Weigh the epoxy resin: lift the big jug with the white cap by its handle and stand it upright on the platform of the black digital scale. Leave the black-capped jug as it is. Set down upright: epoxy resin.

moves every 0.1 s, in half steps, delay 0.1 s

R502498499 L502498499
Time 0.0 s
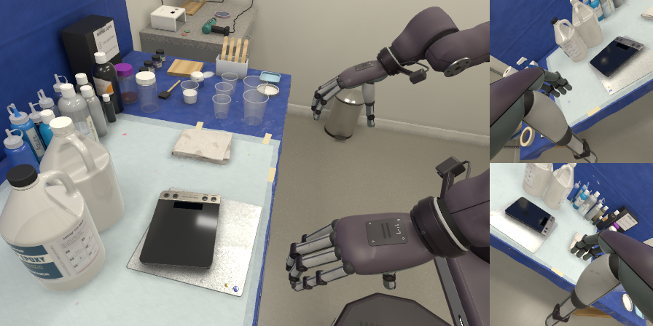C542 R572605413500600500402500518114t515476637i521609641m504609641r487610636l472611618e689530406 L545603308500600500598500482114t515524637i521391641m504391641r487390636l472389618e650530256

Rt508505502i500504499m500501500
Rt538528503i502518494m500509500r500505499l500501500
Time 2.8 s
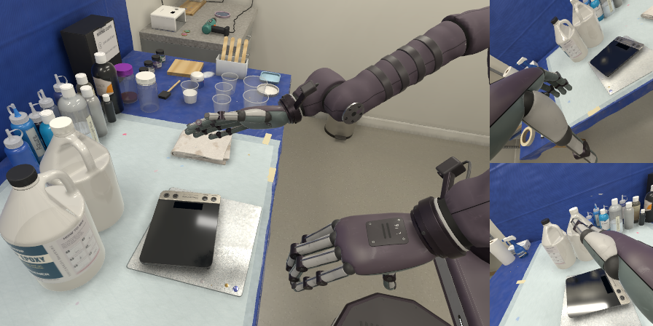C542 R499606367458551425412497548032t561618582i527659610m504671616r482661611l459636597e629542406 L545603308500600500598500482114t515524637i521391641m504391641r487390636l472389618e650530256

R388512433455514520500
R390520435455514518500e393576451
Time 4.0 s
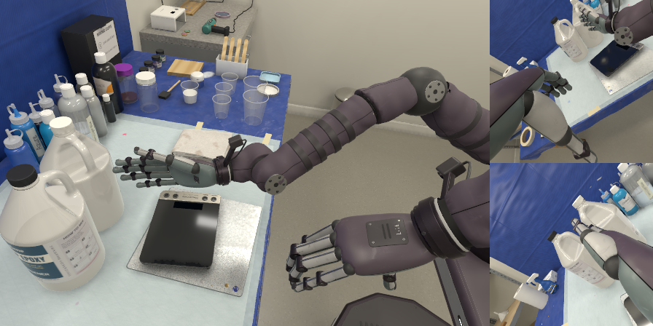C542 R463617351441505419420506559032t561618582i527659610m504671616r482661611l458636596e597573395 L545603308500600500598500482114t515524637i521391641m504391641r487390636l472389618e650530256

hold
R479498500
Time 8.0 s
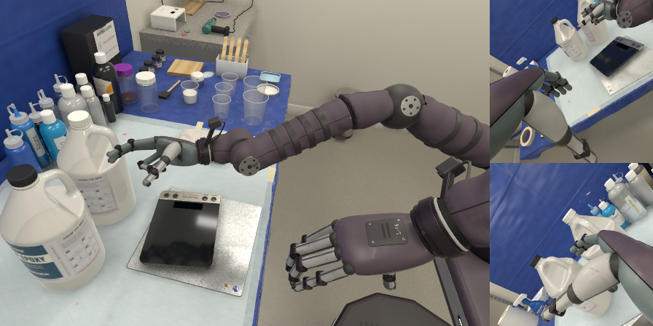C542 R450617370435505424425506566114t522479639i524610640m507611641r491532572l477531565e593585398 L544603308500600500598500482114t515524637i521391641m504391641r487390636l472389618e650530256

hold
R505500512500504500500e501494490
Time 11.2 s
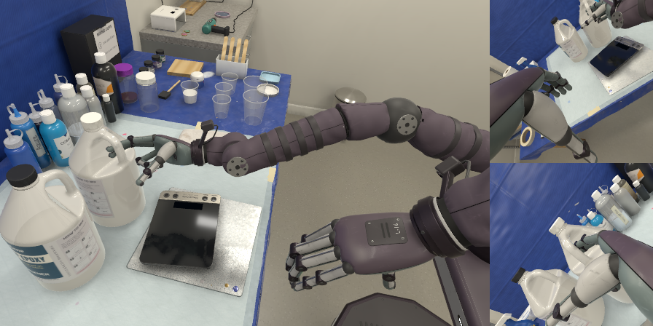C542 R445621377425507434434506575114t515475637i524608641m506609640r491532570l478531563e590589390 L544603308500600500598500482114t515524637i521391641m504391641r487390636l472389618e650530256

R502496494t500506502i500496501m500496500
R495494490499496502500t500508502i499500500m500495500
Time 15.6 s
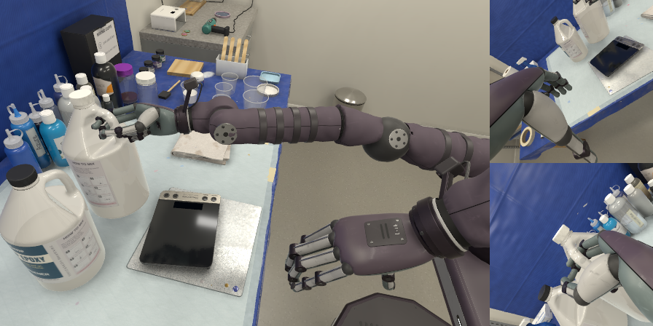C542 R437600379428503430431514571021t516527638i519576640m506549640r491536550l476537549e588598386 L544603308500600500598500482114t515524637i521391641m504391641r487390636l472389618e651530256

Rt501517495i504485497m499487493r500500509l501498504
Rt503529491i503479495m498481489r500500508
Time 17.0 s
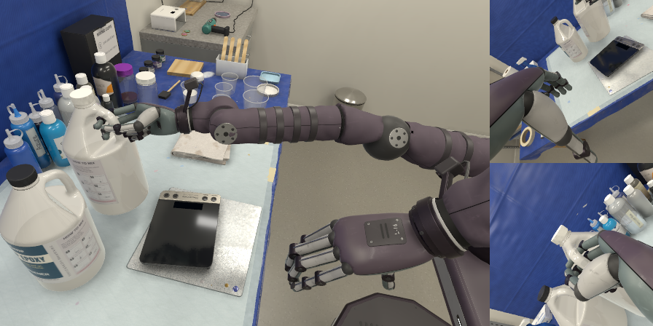C542 R437600380428503431432514572000t518549631i519568638m504542637r491535550l477536551e588597386 L544603308500600500598500482114t515524637i521391641m504391641r487390636l472389618e651530256

hold
hold
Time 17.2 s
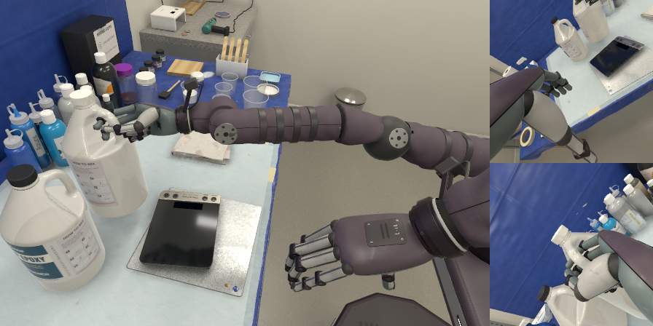C542 R437601379428503431432514572000t518548631i519568638m504542637r491535550l477536551e588597386 L544603308500600500598500482114t515524637i521391641m504391641r487390636l472389618e651530256

hold
hold
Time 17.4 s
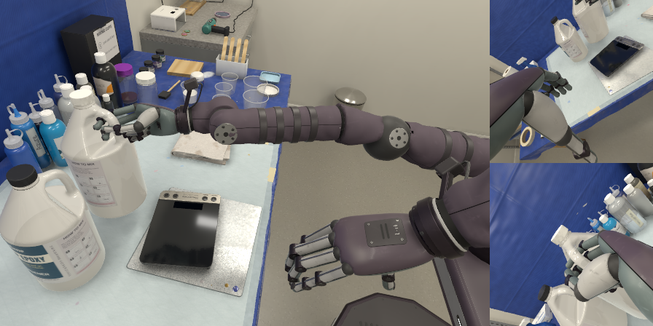C542 R437600379428503430431514571000t518548631i519568638m504542637r491535550l477536551e588597386 L544603308500600500598500482114t515524637i521391641m504391641r487390636l472389618e651530256

hold
hold
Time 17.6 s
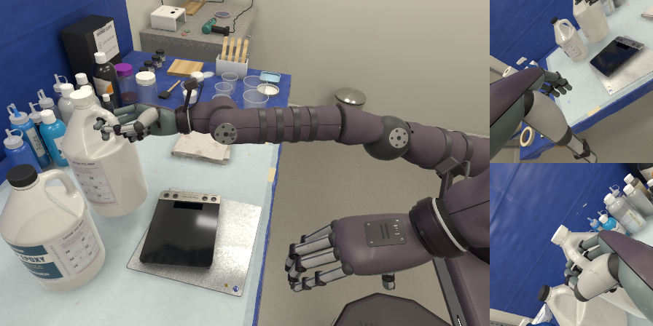C542 R437601379428503431432514572000t518548631i519568638m504542637r491535550l477536551e588597386 L544603308500600500598500482114t515524637i521391641m504391641r487390636l472389618e651530256

hold
hold
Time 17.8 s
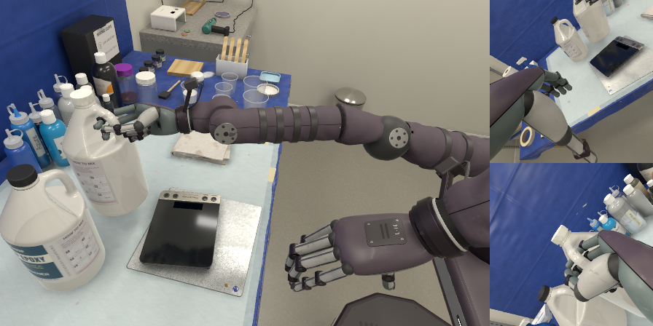C542 R437600379428504431432514572000t518548631i519568638m504542637r491535550l477536551e588597386 L544603308500600500598500482114t515524637i521391641m504391641r487390636l472389618e651530256

hold
hold
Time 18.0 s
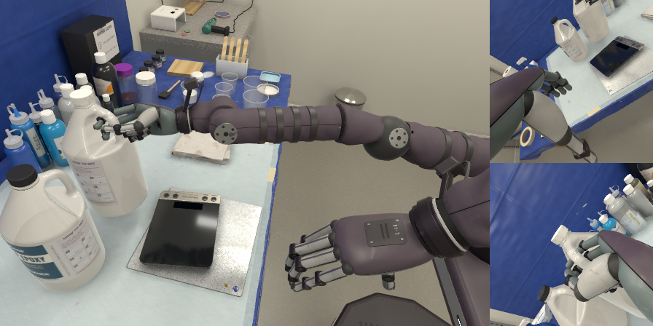C542 R437600379428504431432514572000t518548631i519568638m504542637r491535550l477536551e588597386 L544603308500600500598500482114t515524637i521391641m504391641r487390636l472389618e651530256

hold
hold
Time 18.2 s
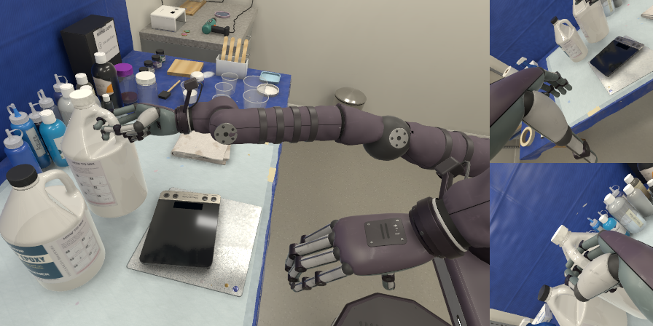C542 R437600379428503431432514572000t518548631i519568638m504542637r491535550l477536551e588597386 L544603308500600500598500482114t515524637i521391641m504391641r487390636l472389618e651530256

hold
hold
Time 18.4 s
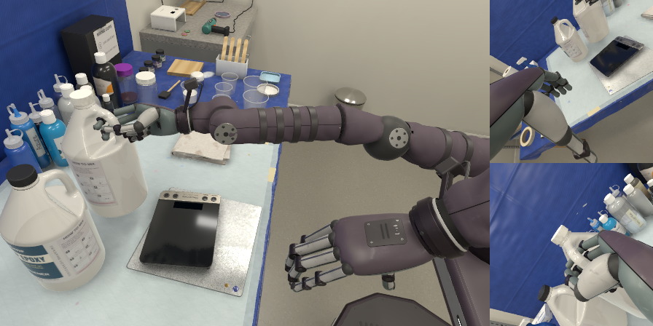C542 R437601379428503431432514572000t518548631i519568638m504542637r491535550l477536551e588597386 L544603308500600500598500482114t515524637i521391641m504391641r487390636l472389618e651530256

hold
hold
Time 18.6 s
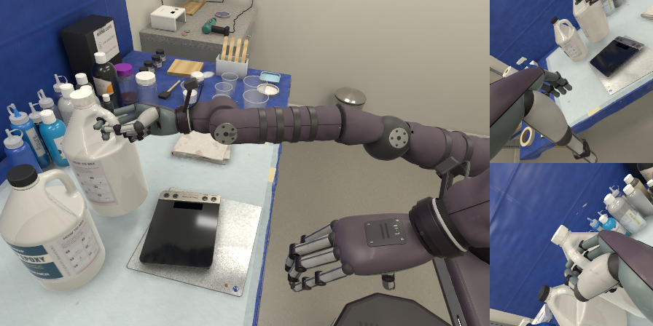C542 R437601379428504431432514572000t518548631i519568638m504542637r491535550l477536551e588597386 L544603308500600500598500482114t515524637i521391641m504391641r487390636l472389618e651530256

hold
hold
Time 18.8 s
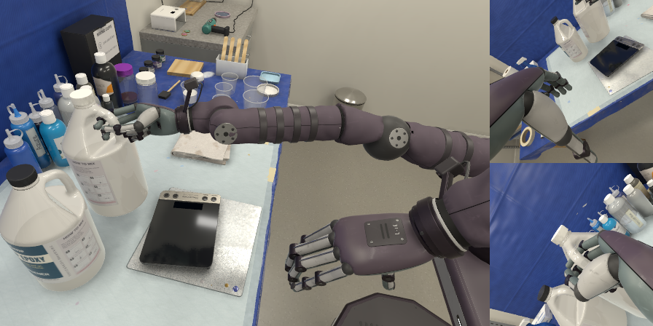C542 R437600379428503431432514572000t518548631i519568638m504542637r491535550l477536551e588597386 L544603308500600500598500482114t515524637i521391641m504391641r487390636l472389618e651530256

hold
hold
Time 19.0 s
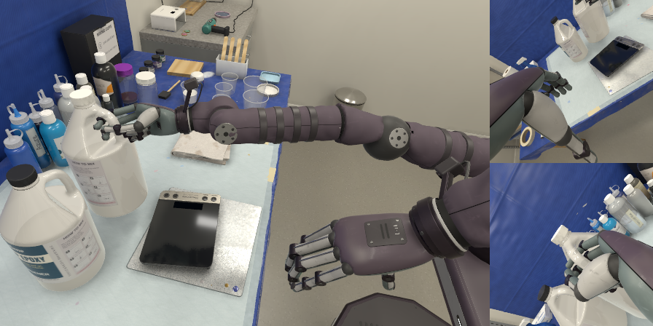C542 R437600379428503431432514572000t518548631i519568638m504542637r491535550l477536551e588597386 L544603308500600500598500482114t515524637i521391641m504391641r487390636l472389618e651530256

hold
hold
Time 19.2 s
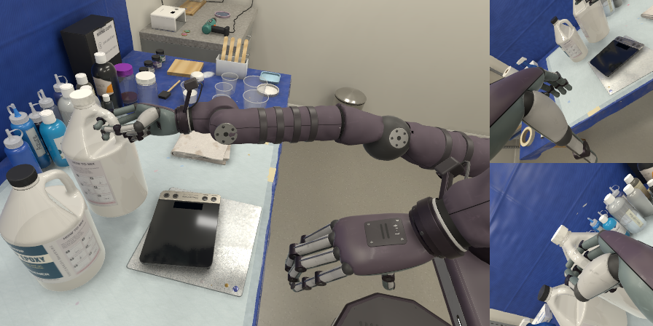C542 R437600379428503431432514572000t518548631i519568638m504542637r491535550l477536551e588597386 L544603308500600500598500482114t515524637i521391641m504391641r487390636l472389618e651530256

hold
hold
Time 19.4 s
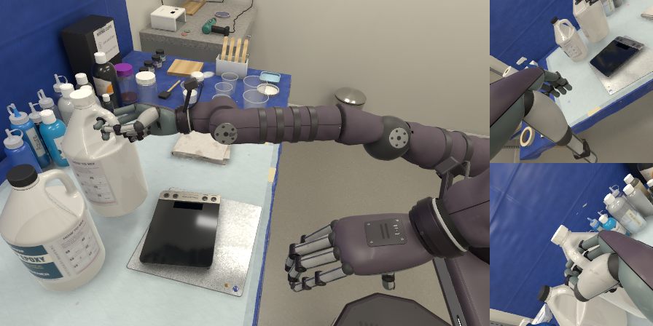C542 R437601379428503431432514572000t518548631i519568638m504542637r491535550l477536551e588597386 L544603308500600500598500482114t515524637i521391641m504391641r487390636l472389618e651530256

hold
hold
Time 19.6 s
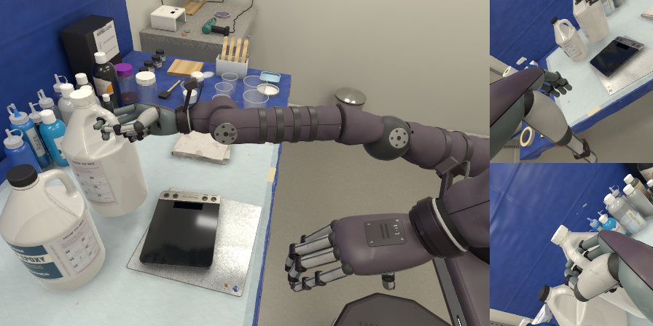C542 R437600379428503431432514572000t518548631i519568638m504542637r491535550l477536551e588597386 L544603308500600500598500482114t515524637i521391641m504391641r487390636l472389618e651530256

hold
hold
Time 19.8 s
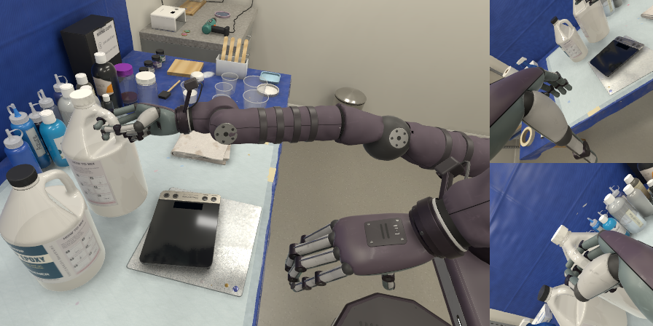C542 R437600379428503431432514572000t518548631i519568638m504542637r491535550l477536551e588597386 L544603308500600500598500482114t515524637i521391641m504391641r487390636l472389618e651530256

hold
hold
hold
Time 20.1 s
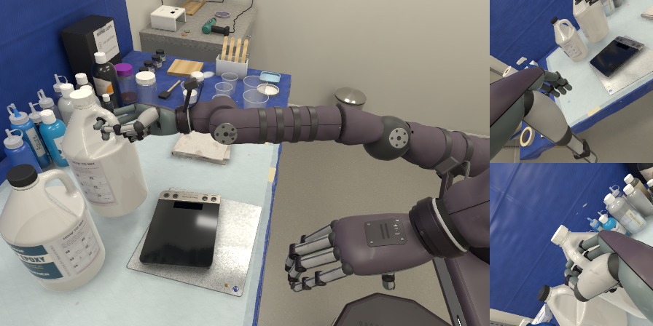C542 R437600379428503431432514572000t518548631i519568638m504542637r491535550l477536551e588597386 L544603308500600500598500482114t515524637i521391641m504391641r487390636l472389618e651530256

hold
hold
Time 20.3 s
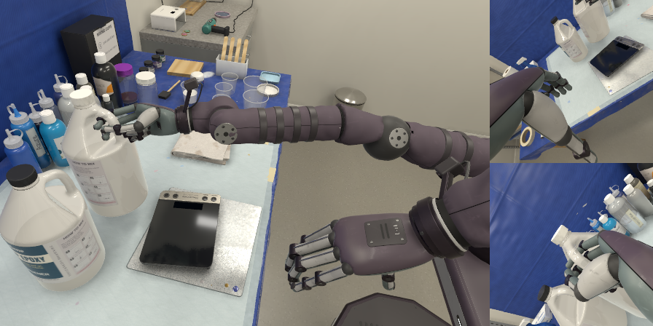C542 R437600379428503431432514572000t518548631i519568638m504542637r491535550l477536551e588597386 L544603308500600500598500482114t515524637i521391641m504391641r487390636l472389618e651530256

hold
hold
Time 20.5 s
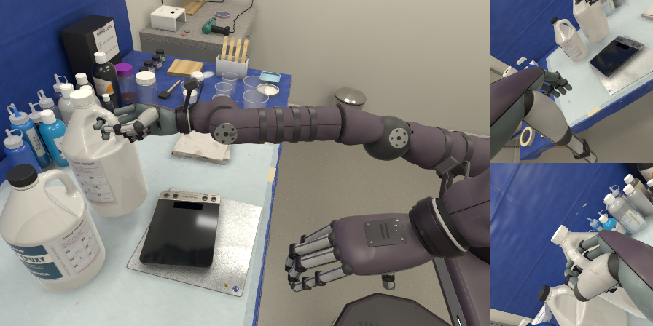C542 R437600379428503431432514572000t518548631i519568638m504542637r491535550l477536551e588597386 L544603308500600500598500482114t515524637i521391641m504391641r487390636l472389618e651530256

hold
hold
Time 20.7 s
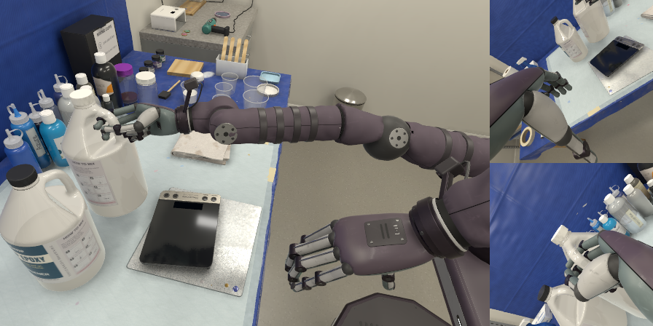C542 R437600379428503431432514572000t518548631i519568638m504542637r491535550l477536551e588597386 L544603308500600500598500482114t515524637i521391641m504391641r487390636l472389618e651530256

hold
hold
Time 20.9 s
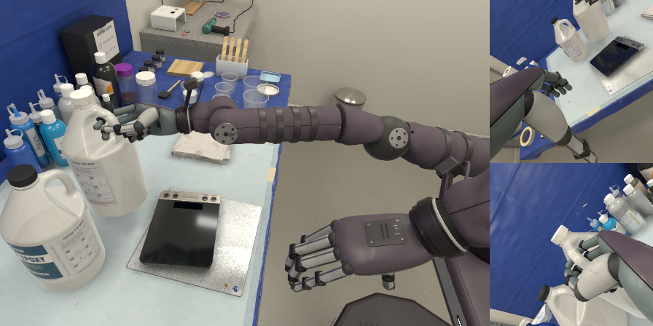C542 R437600379428503431432514572000t518548631i519568638m504542637r491535550l477536551e588597386 L544603308500600500598500482114t515524637i521391641m504391641r487390636l472389618e651530256

hold
hold
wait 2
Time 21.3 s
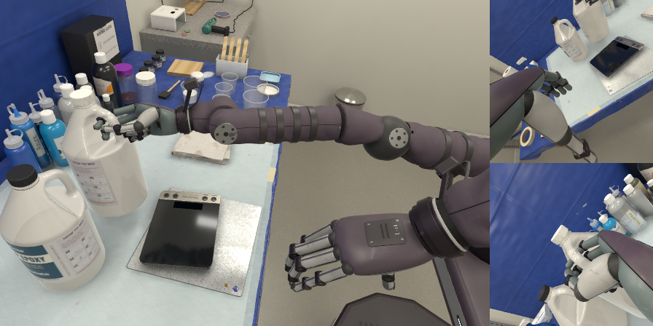C542 R437600379428503431432514572000t518548631i519568638m504542637r491535550l477536551e588597386 L544603308500600500598500482114t515524637i521391641m504391641r487390636l472389618e651530256

hold
hold
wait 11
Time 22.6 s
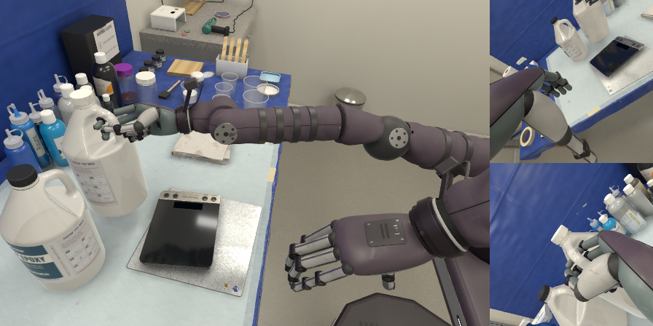C542 R437600379428503431432514572000t518548631i519568638m504542637r491535550l477536551e588597386 L544603308500600500598500482114t515524637i521391641m504391641r487390636l472389618e651530256

hold
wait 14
R525474484509498511500
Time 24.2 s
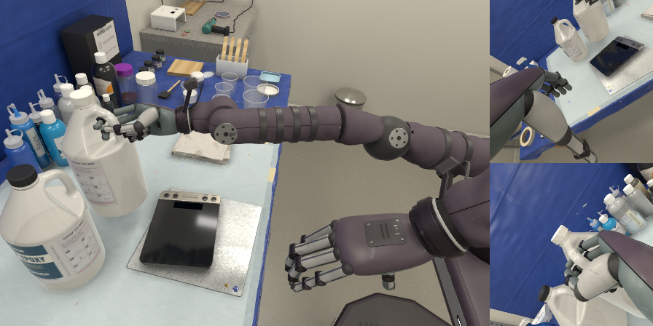C542 R437600379428503431432514572000t518548631i519568638m504542637r491535550l477536551e588597386 L544603308500600500598500482114t515524637i521391641m504391641r487390636l472389618e651530256

R545476480
R570476472
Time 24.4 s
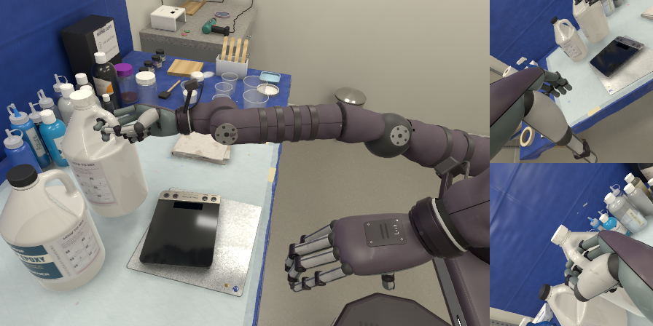C542 R438601377429503430431514571000t518548631i520568638m504542637r491535550l477536551e588596387 L544603308500600500598500482114t515524637i521391641m504391641r487390636l472389618e651530256

R591476472510500509500i502489498
R604474463508498509500
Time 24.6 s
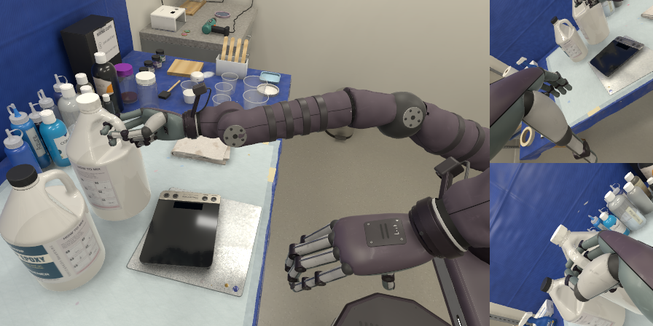C542 R445601374429503429430513570000t518548631i520568638m504542637r491535551l477536551e594579391 L544603308500600500598500482114t515524637i521391641m504391641r487390636l472389618e651530256

R612472459e565386514
R613472455510496509500e564400508
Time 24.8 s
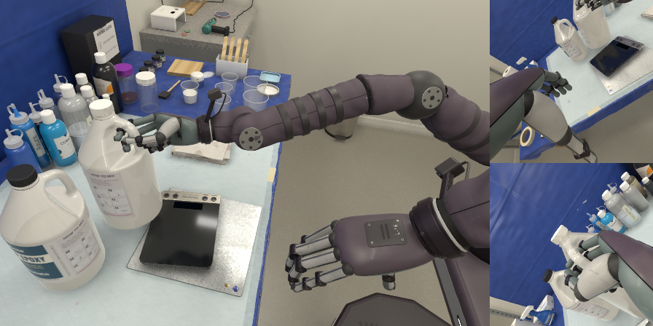C542 R454601370430503429430515570000t518548631i519569639m504542637r491535550l477536551e600569393 L544603308500600500598500482114t515524637i521391641m504391641r487390636l472389618e651530256

R611470453509496511500
R608472450509494511500
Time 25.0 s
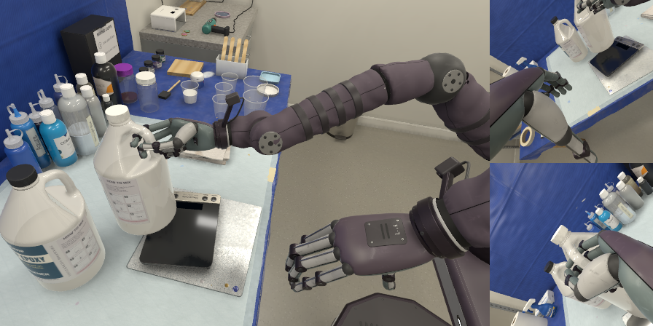C542 R463601367430504429430514570000t518548631i519569639m504542637r491535550l477536551e605561393 L544603308500600500598500482114t515524637i521391641m504391641r487390636l472389618e651530256

R606472449
R593474452509494511500
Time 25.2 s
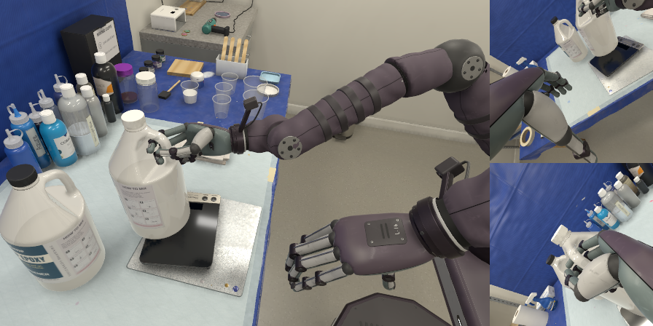C542 R470602364431504428429515569000t518548631i519569639m504543637r491535550l477536551e608558393 L544603308500600500598500482114t515524637i521391641m504391641r487390636l472389618e651530256

R578478460
R553488474
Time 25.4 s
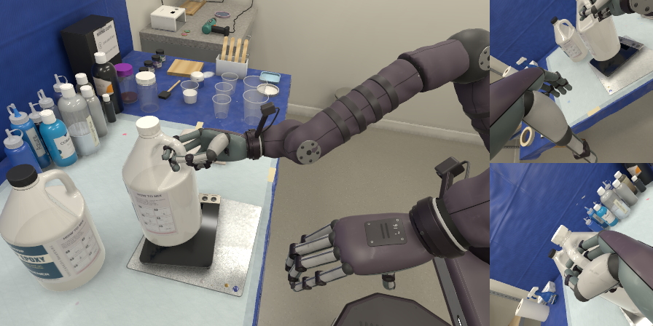C542 R478602360431504427429515568000t518548631i519569639m504542637r491535550l477536551e612553394 L544603308500600500598500482114t515524637i521391641m504391641r487390636l472389618e650530256

R529500485
R512508495509498513500
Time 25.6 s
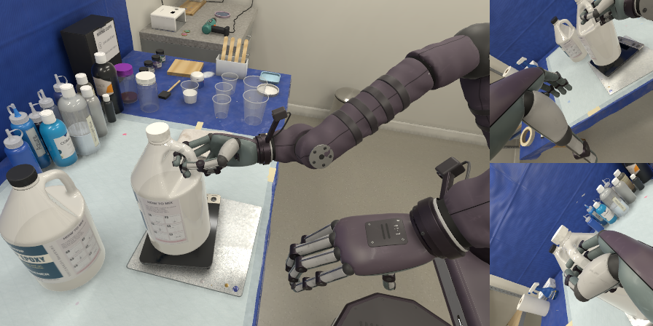C542 R482603357432504427428515568000t518548631i519569639m504542637r491535550l477536551e615550394 L544603308500600500598500482114t515524637i521391641m504391641r487390636l472389618e650530256

R502512501
R504510501
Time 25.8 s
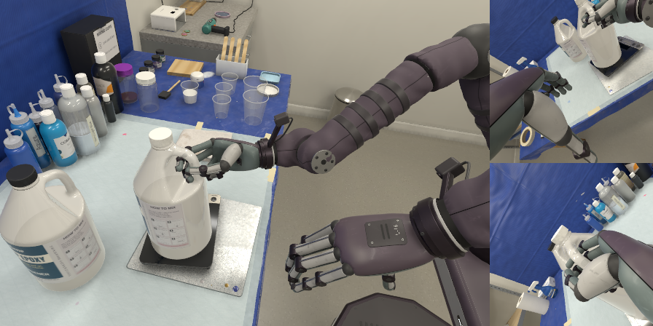C542 R483606357432504427428514567000t518548631i519569639m504542637r491535550l477536551e614551395 L544603308500600500598500482114t515524637i521391641m504391641r487390636l472389618e650530256

R511510499509500513500i502488497r500501505
R520508495510500515500t499497502i502488498m501492496r500500506l500499502
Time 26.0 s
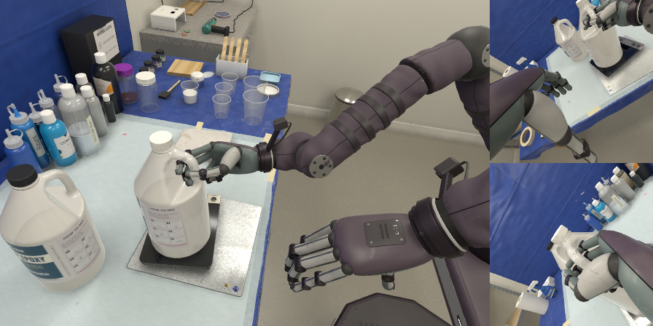C542 R483608357432503426427514567000t518548631i519569639m504542637r491535550l477536551e613552395 L544603308500600500598500482114t515524637i521391641m504391641r487390636l472389618e650530256

R525508493510500515500t498487506i502490500m502503500r499501509l500498505
R527510491t497477508i504493501m502515503r500498515l501497507
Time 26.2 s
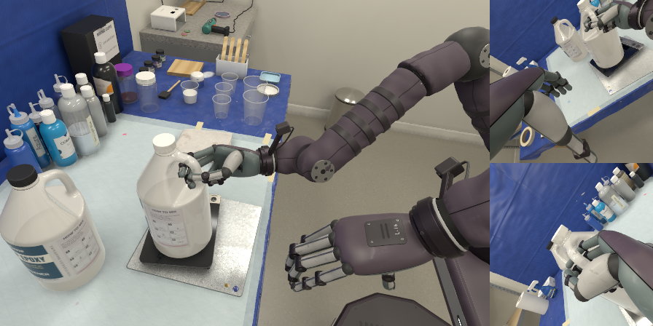C542 R485609356432502427427511568000t517545633i519569639m505544637r491533551l477534554e613552395 L544603308500600500598500482114t515524637i521391641m504391641r487390636l472389618e650530256

R523512492509500513500t498477507i504493501m501516503r500499518
R516512496t499486503i504487499m501515502r500503516l500499506
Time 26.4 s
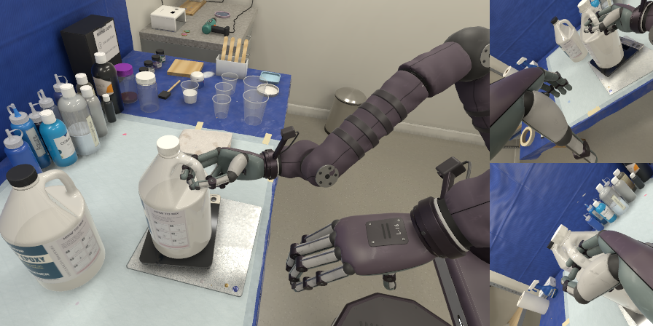C542 R487610355432502427427510568024t515527639i520577642m506556640r492529557l478532558e613552395 L545603308500600500598500482114t515524637i521391641m504391641r487390636l472389618e650530256

R509506498i504480498m501511501r499504515l500499504
Ri503475497m500504501r499505515
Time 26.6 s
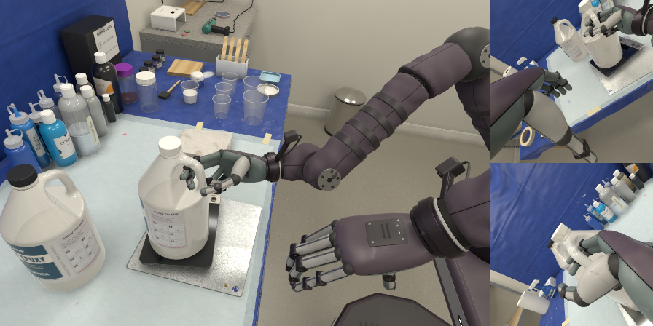C542 R488611355432502427427509568035t515522640i521580642m507564640r492529561l478532562e613552395 L544603308500600500598500482114t515524637i521391641m504391641r487390636l472389618e650530256

Ri502471496m500499500r499505515
Ri500470494m500497500r499506513
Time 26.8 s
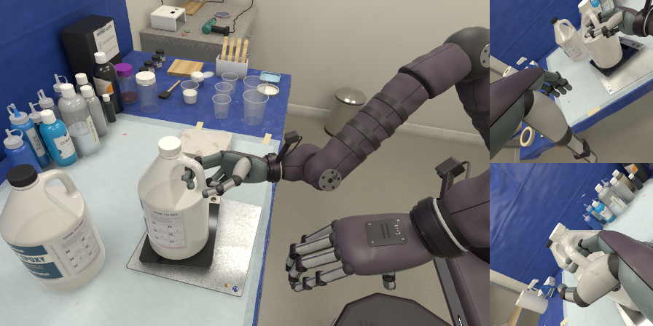C542 R488612356432502427427509568031t515522640i522571642m506565641r491530569l478532562e613552395 L544603308500600500598500482114t515524637i521391641m504391641r487390636l472389618e650530256

Ri500481494r500501501
Ri500483495m500499500r500499496
